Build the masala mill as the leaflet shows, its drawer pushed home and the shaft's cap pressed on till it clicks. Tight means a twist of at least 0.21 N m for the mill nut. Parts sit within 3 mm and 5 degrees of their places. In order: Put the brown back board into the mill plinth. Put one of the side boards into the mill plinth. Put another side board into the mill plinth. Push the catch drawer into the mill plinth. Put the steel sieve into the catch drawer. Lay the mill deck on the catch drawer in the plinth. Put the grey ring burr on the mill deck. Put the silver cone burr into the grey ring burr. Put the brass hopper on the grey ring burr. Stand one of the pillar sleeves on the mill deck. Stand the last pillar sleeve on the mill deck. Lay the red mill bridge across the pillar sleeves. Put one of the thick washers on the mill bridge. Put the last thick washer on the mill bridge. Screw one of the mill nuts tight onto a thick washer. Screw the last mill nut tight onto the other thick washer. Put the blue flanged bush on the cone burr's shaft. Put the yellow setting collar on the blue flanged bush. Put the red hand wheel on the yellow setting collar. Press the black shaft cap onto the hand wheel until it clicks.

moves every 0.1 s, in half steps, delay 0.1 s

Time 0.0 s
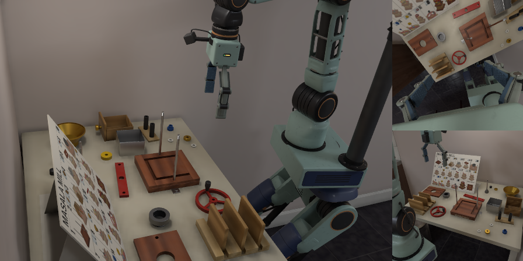C530 R524616479499600500486500599138e600542525

hold
R502486499
R502462496500500500478
R505446476500496500500
R512444450500492500500
R518470428500488500500
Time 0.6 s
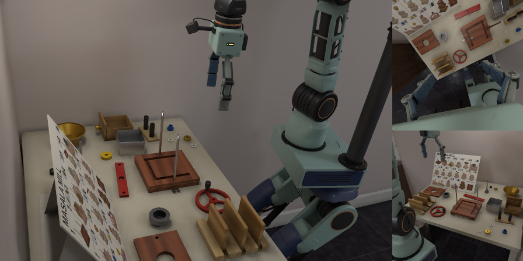C530 R525606474499600499483500599118e598542523

R522506420500488500500
R519548430500490500500
R514584446500492500500
R513610455499492498500
R513620457499492498500
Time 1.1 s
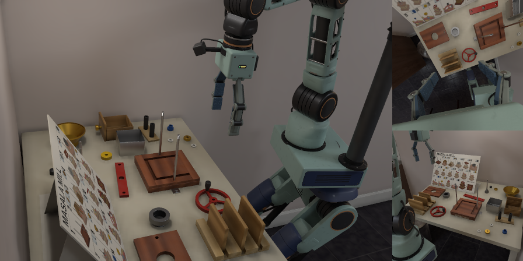C530 R530621456500600500474500597116e593544517

R513624457498492501500
R512624456498494501500
R511618459497494500500
R511610462497494500500
R510596470498494501500
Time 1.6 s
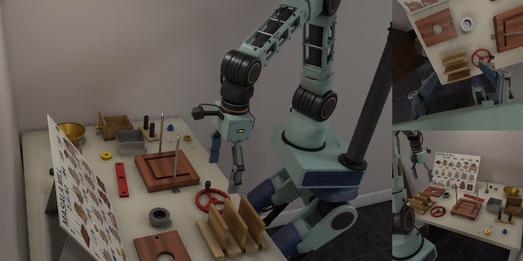C530 R533654445500600500468500595116e584549507

R508580474
R505560484498498501500
R501540494
R500522500
R501508502
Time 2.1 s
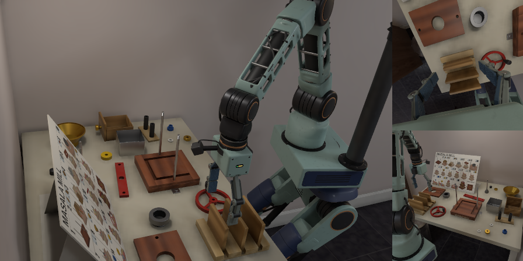C530 R534669441500600500466500594116e579553501

R500502500
hold
hold
R500502500
R498516501
R498532501
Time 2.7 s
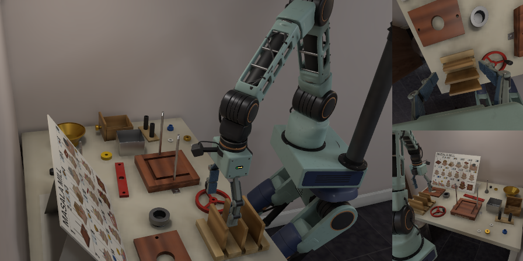C530 R533670441499600499466501594116e578553500

R498540501
R500540500
R500534500
R500524500
hold
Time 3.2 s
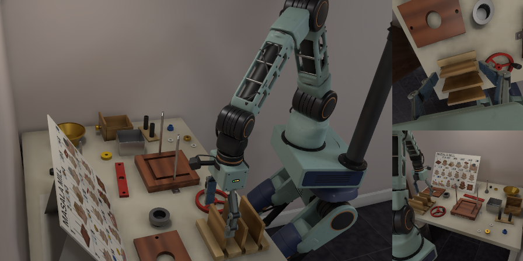C530 R533680441500600499466500594116e575556497

hold
R500500500
R500500500500500500471
hold
hold
hold
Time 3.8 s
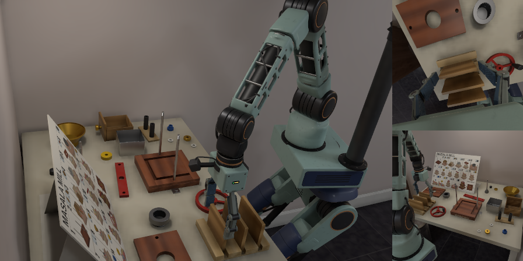C530 R533680441499600499466501594104e575556497

hold
hold
hold
hold
R500476500
R498452501
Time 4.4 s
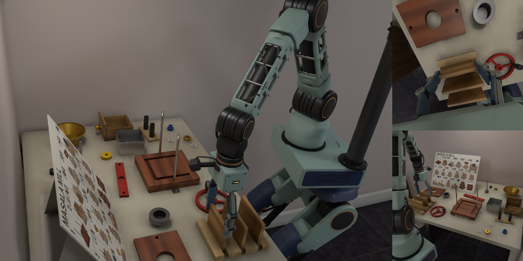C530 R533679441500600499466500594098e576555498

R483432508
R463428518
R436446539
R418474555502498499500
R404488568
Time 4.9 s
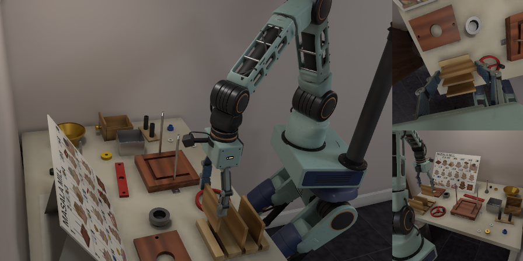C530 R523664447499600499466501594098e576553505

R401492581
R406492592
R414492598
R420492606500498503500
R429492612
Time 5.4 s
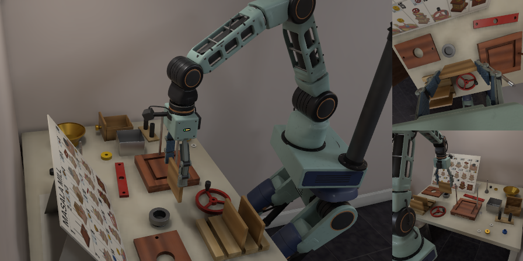C530 R499661472500600500465500594098e567555513

R442492612
R453496609502500499500
R462506599
R473518586
R483536561501500502500
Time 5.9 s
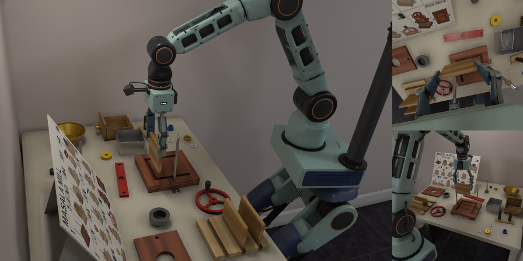C530 R486661501500600499464501593098e563556522

R491550537
R498548517
R499534506
R500516500
hold
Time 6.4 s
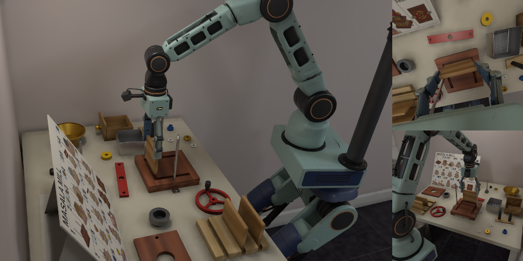C530 R484672508500600500464500593098e559558523

R502500499
hold
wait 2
R500500500
R499506498
R498510497
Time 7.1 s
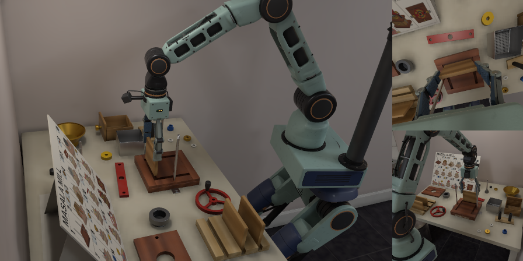C530 R484673508499600500464500593098e559558523

R499510498
R500508500
R500510500
R500510500
R502510499
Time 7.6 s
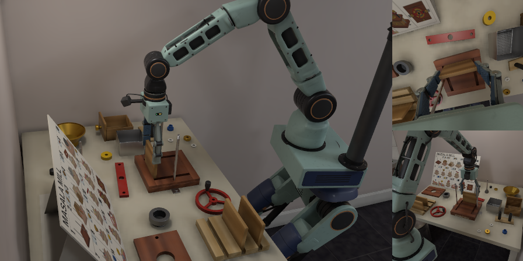C530 R484675508499600500464500593098e557559523

R502508499
hold
R501500502
hold
hold
R500500500500500500512
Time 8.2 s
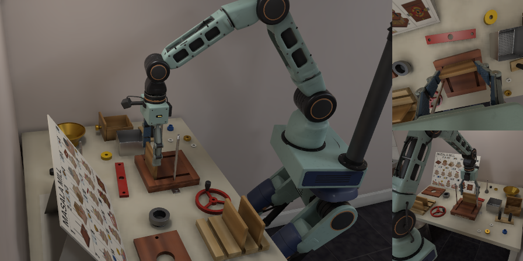C530 R484676508499600500464500593098e557559523

hold
hold
hold
hold
hold
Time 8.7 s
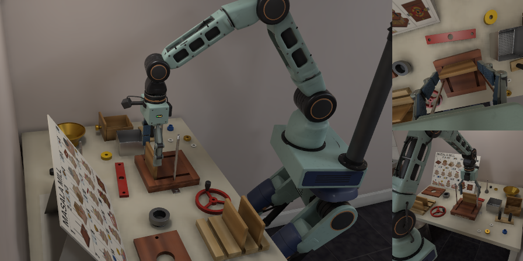C530 R484676508499600500464500593110e557559523

R500476500
R502450499
R511430492
R527424479502500499527
R551426458
